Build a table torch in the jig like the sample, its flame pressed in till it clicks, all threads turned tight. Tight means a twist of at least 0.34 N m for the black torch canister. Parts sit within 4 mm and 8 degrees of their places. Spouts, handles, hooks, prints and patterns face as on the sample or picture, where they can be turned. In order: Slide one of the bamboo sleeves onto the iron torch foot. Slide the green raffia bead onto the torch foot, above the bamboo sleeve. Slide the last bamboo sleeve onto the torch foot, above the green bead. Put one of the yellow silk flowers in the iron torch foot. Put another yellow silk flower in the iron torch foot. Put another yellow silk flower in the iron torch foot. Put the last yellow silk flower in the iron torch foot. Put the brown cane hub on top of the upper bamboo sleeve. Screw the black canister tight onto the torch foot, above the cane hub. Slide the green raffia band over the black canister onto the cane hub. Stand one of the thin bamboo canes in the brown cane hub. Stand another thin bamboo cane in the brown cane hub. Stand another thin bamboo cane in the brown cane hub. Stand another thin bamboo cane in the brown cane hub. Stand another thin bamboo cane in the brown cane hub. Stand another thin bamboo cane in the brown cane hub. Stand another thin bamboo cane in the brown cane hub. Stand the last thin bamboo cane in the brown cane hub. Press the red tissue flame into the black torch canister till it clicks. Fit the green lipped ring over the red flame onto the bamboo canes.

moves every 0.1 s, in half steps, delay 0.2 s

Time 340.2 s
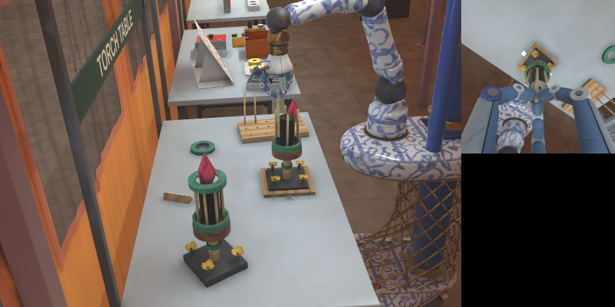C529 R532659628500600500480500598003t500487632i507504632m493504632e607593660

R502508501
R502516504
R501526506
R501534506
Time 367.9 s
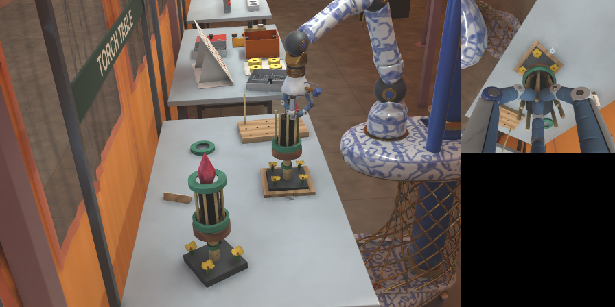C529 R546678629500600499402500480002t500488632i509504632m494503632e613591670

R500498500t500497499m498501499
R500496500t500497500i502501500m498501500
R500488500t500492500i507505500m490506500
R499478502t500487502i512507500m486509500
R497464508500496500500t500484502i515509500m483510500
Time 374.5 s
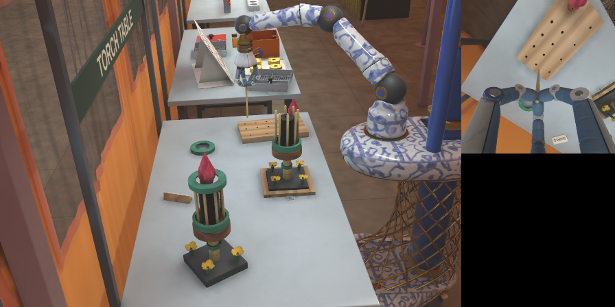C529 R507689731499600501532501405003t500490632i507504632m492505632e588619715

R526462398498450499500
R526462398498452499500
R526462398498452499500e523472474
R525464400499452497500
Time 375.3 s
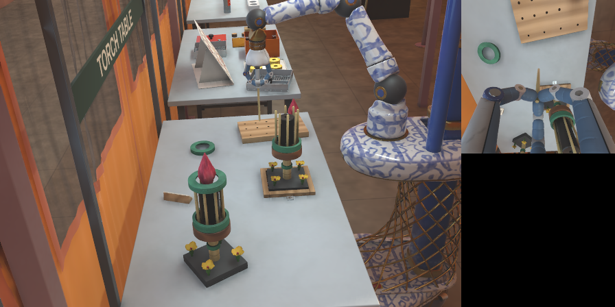C529 R518673689500600501586501449003t500490632i507504632m492505632e599603702

R525464400499452497500
R524464397499452497500
R525462400498454499500
R523466406498456499500
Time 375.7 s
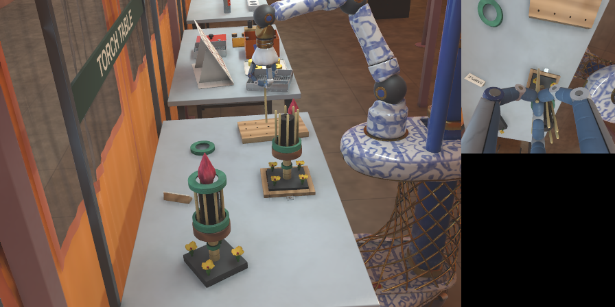C529 R524665668500600501598500481003t500490632i507504632m492505632e601599695

R524476420498462499500e488500485
R522490434500472500500e490500489
R518502457500484500500
R513508475
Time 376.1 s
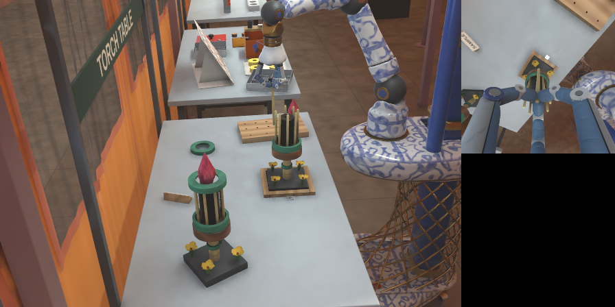C529 R529658649500600500599500513003t500490632i507504632m492505632e600598690

R506508490
R502502497498500499500
R500500500
hold
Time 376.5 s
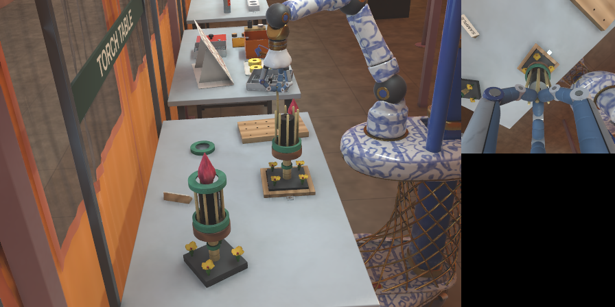C529 R532659642500600501598500520003t500490632i507504632m492505632e599598689

hold
R503506499499500502500
R507516497
R508528495498500503500
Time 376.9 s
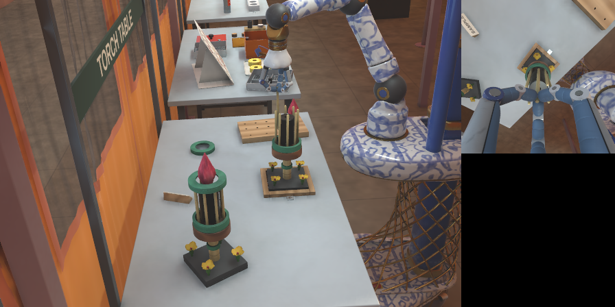C529 R532659642500600500598500520003t500490632i507504632m492505632e599598689

R507534497
R504534500
R501530503
R498524503
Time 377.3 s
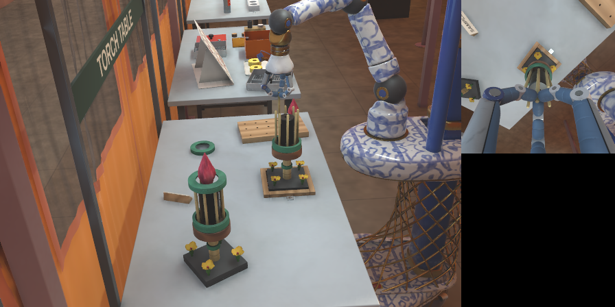C529 R534665642498600499598502520003t500490632i507504632m492505632e601598690

R496520502
R497520501
R500518500
R500516500
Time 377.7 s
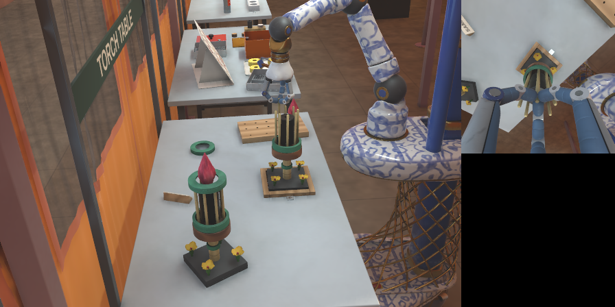C529 R534670642498600499598502520003t500490632i507504632m492505632e600598691

R500514500m506495495
hold
hold
hold
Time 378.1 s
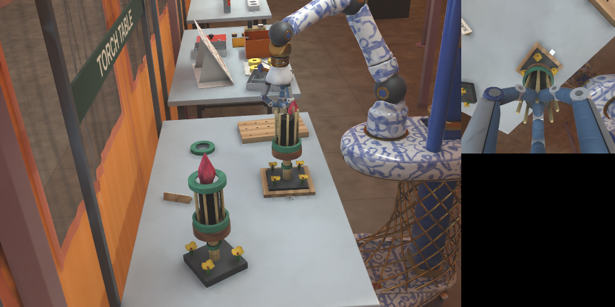C529 R534674642498600499598502520003t500490632i507504632m492505632e599599691

R498506496t500507496i491495493m509494493
R497512493t500508495i490494492m510493492
R497520493i489494492m511493491
R499524497
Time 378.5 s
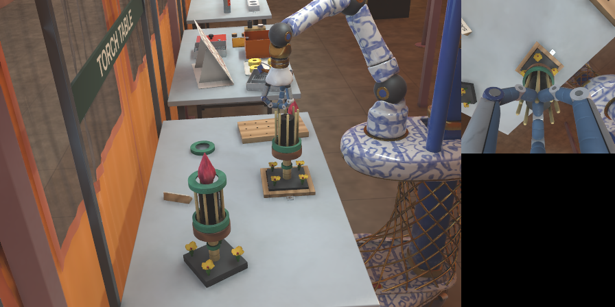C529 R533674642498600499598502520002t500490632i507504632m492505632e599599691

R498522499
R500518500
R500512500
R500508500
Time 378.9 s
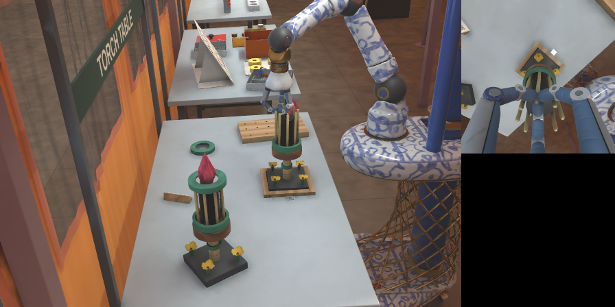C529 R533678641498600499598502520002t500490632i507504631m492505631e597600691

R498504499
R500502500
R500502500
hold
hold
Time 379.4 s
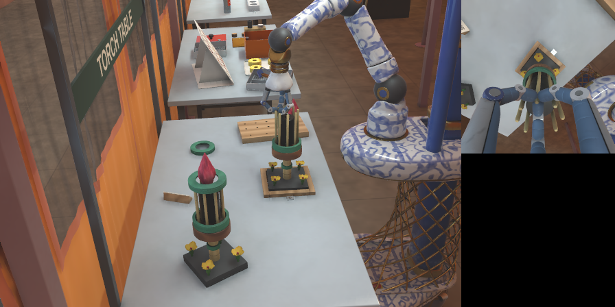C529 R533678641498600499598502520002t500490631i507504632m492505631e597600691

R500502500t500504498i494496496m505496496
R500500500t500499500i499500500m501500500
Ri501500500m499500500
R500500500t500498500i502501500m499501500
R500498500t500498500i502501500m498501500
R500496500t500497500i503502500m497501500
R500488500t500492500i509505500m492505500
R501478503t500486502i513508500m488507501
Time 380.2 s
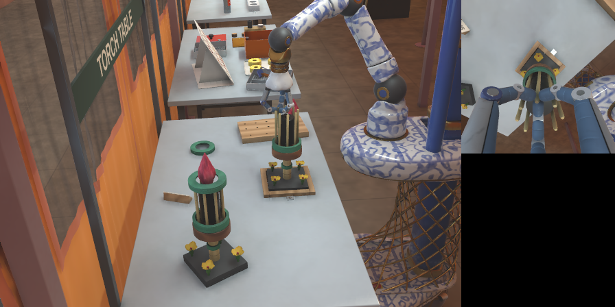C529 R533678641498600499598502520007t500487632i509505632m490506632e597600691

R502464513500502500500t500483502i515509500m485509501
R506456525498506499500t500489501
R514466546498512499500t500495499
R515484566500516500500
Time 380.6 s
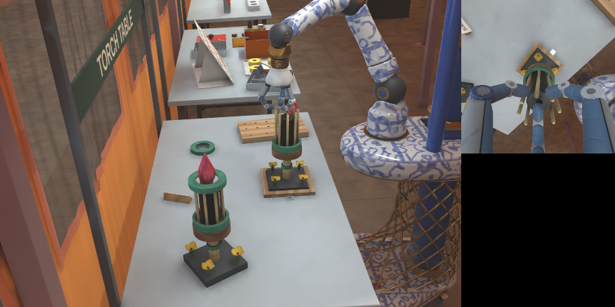C529 R533673642498600499598502519033t500474633i521512632m479512632e599599691

R519508580501518498500
R520524585501520498500
R521536591501522498500
R522540596501524498500
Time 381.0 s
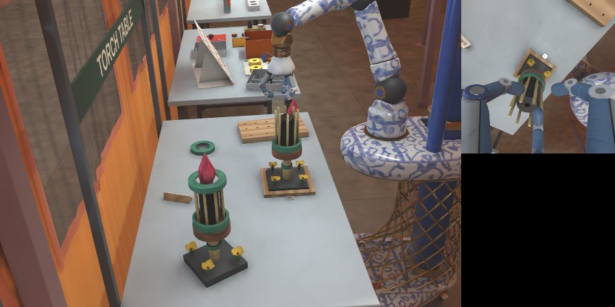C529 R536669654498600498600502509046t500468632i527515632m473516633e609596693

R521540598501524498500
R521540598501522498500
R522540596501522498500
R522540596500522500500
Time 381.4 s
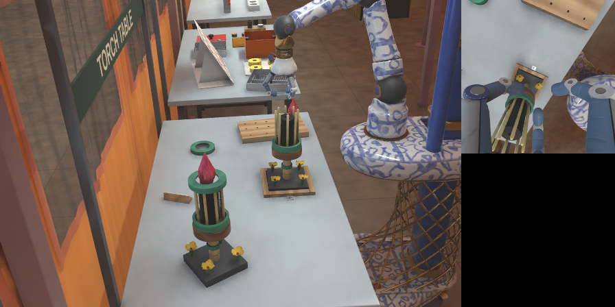C529 R540677674499600498600501492046t500468632i527515632m473516633e617595697

R522540594502522501500
R524540595503524499500
R522540596503524499500
R521538595501522498500
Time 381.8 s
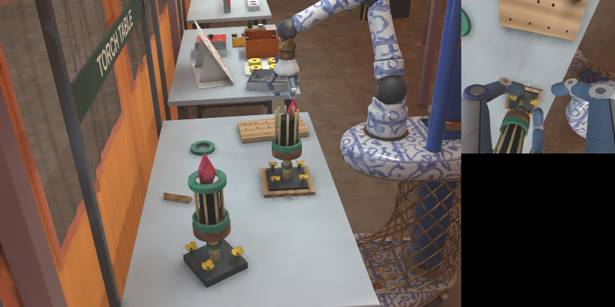C529 R545686694499600498597501476046t500468632i527515632m473516633e622596703

R521540595501522498500
R521540595502524501500
R522538596502524501500
R524538595503522499500
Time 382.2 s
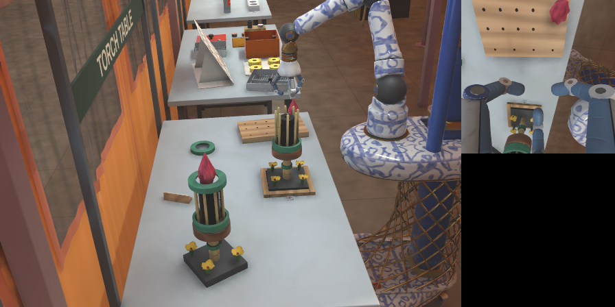C529 R549695714500600499592499460046t500468632i527515632m473516633e624599710

R522540594503522499500
R519538590503522499500
R517532579503520499500
R515526563502516501500
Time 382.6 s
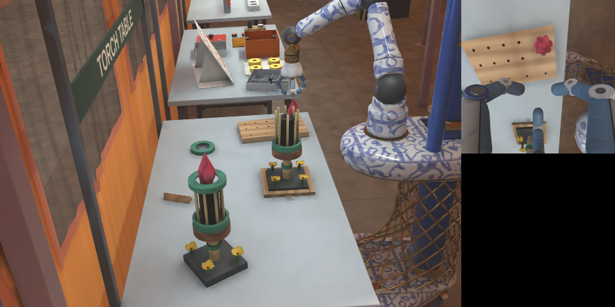C529 R553703734500600499584500445046t500468632i527515632m473516633e625604718

R510516544502510501500
R506508528502506501500
R502504513
hold
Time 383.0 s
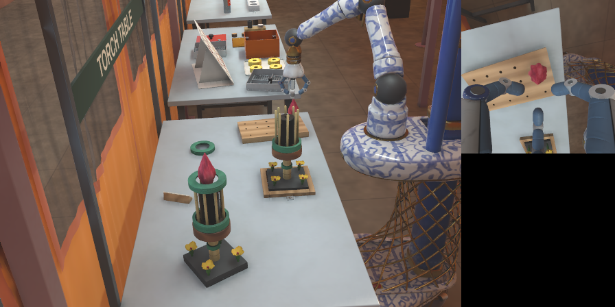C529 R556709748500600499577500436046t500468632i527515632m473516633e625609725

hold
hold
hold
R501506498t500498503i503502504m497502504
R499516497t500494507i507504509m494504508
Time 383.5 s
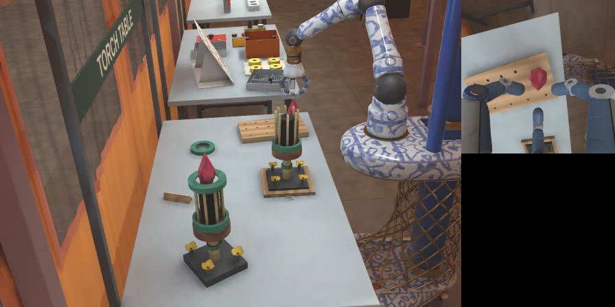C529 R557710750500600500576500435046t500468632i527515632m473516633e625609725

R499530497t500493508
R498542499
R500550500t500496503
R500552500t500499500
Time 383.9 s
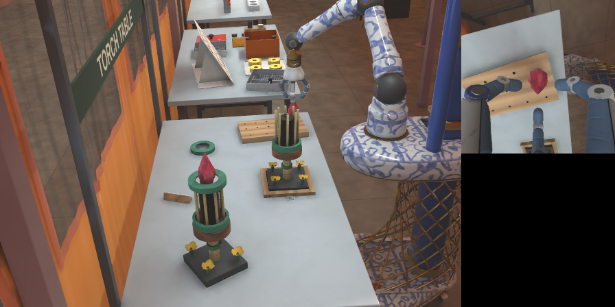C529 R557714750500600500576500435061t500462640i534519640m467519640e625611726

R499548497
R500542500
R500530500
R500520500
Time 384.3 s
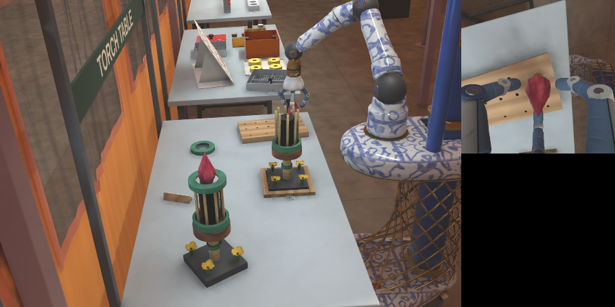C529 R557725749500600500576500435062t500461641i534520641m467520640e622615730

hold
hold
R500500500
hold
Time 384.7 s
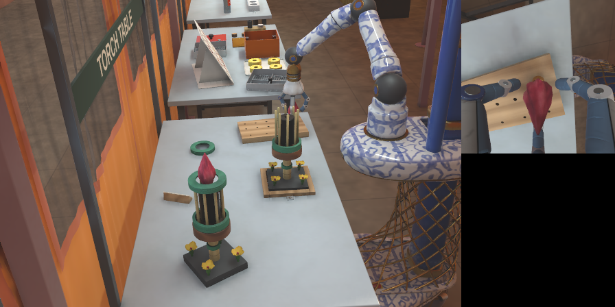C529 R557728749500600500576500435062t500461641i534520641m467520640e620617732

Rt500502498i498499497m502498497
Rt500505494i496498494m504497494
Rt500505495i496498494m504497494
Ri496498495m504498495
Rt500501499i496497497m504498498
Rt500501499i496497498m504498499
Rt500502497i496498499
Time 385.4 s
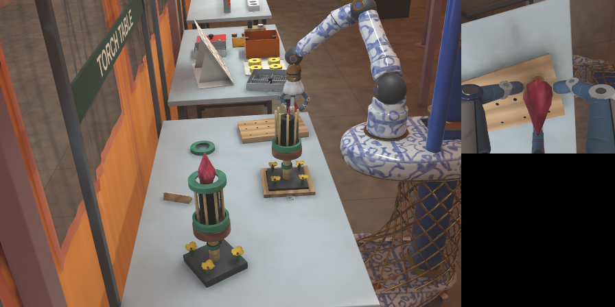C529 R557728749500600500576500435051t500466635i529517635m471516634e620617732

Rt500503498i495498500m505497500
Rt500504499i495498500m505497500
Rt500504500i495497500m505497500
Ri500500499m500500499
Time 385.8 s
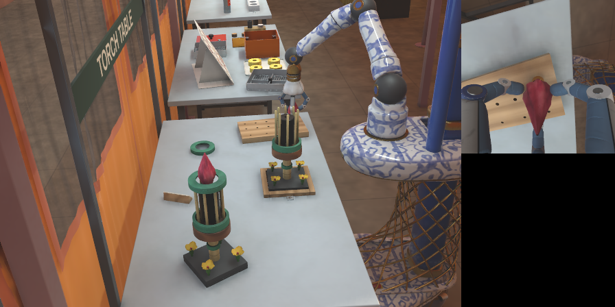C529 R557728749500600500576500435043t500468633i524514633m476514633e620617732

Rt500499500i497498498m504498498
Rt500503498i492495495m509495495
Rt500507496i487493492m513493492
R500498500t500509496i486493492m513493492
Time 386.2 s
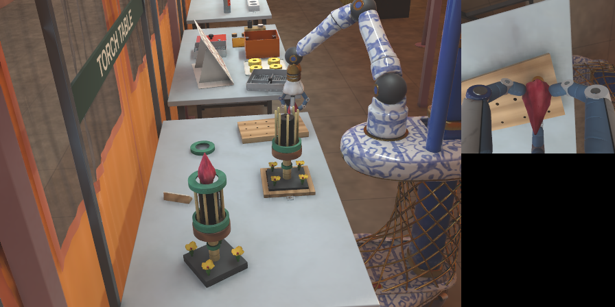C529 R557728749500600500576500435039t500470633i523513633m477513633e620617732

R500490500i487494493
R500480500
R501466498
R499452494e516482486
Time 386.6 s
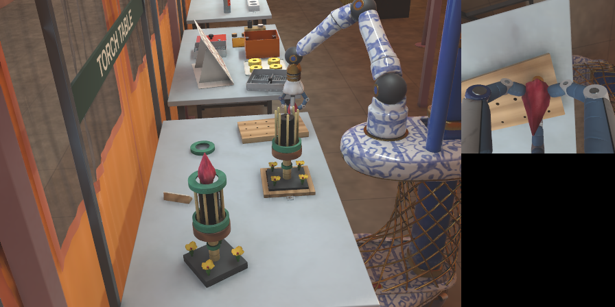C529 R557728749500600500576500435036t500471632i522512632m479511632e620616731

R497438479500498500500
R492430460498496499500
R489434434498494499500
R488442417500492500500
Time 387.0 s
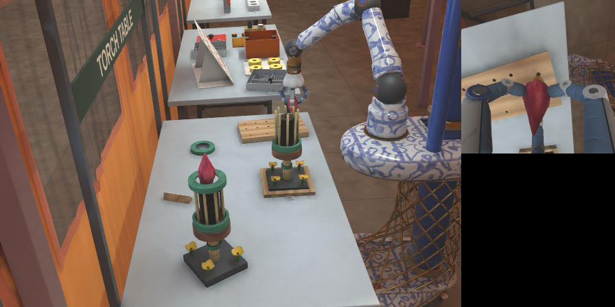C529 R556718748499600500576501435035t500471632i521512632m479511632e623612728

R488444410500492500500
R486444409498492499500
R484444408498492499500
R484444408498492499500
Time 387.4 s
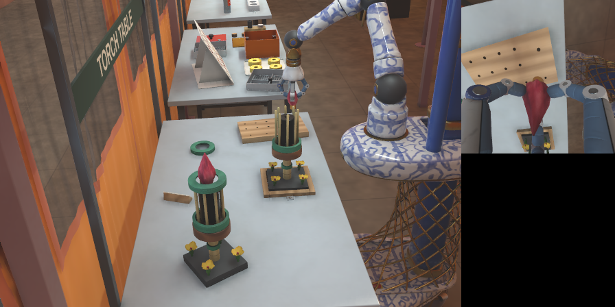C529 R554705732499600501579501439035t500471632i521512632m479511632e624603716

R487444407498492499500
R484444408498492499500e504478448
R486444409498492499500
R485444411498492499500
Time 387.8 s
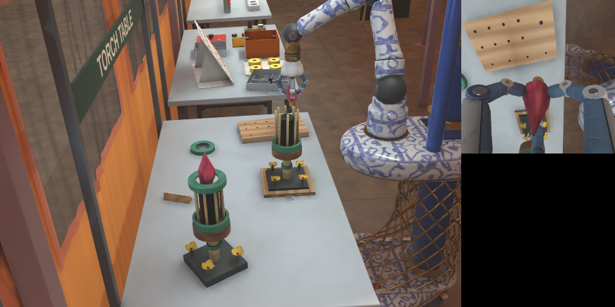C529 R551693713500600501583501444035t500471632i521512632m479511632e625596703

R484444408497492501500
R484444408497492501500
R486444409498492499500
R486442409498492499500
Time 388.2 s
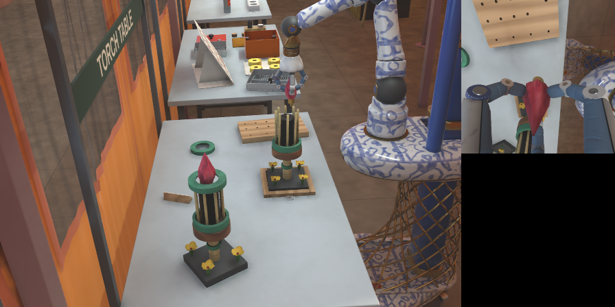C529 R548681694500600501586501449035t500471632i521512632m479511632e626592691

R484442408497492501500t500508496i489494494m512493493
R486442409497492501500
R486444409498492499500e483500482
R486444409500492500500e478500486
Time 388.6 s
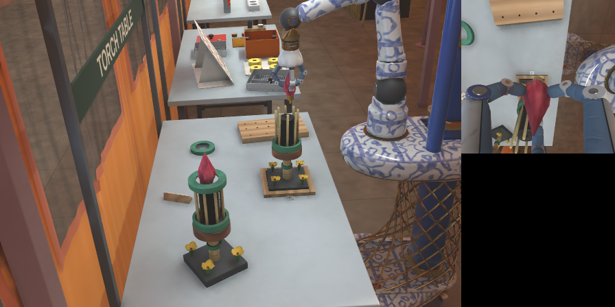C529 R546669675500600501589500454035t500471632i521512632m479511632e625590683

R486446413499492502500
R487450419497494501500
R489462427498494499500
R489478434500494500500
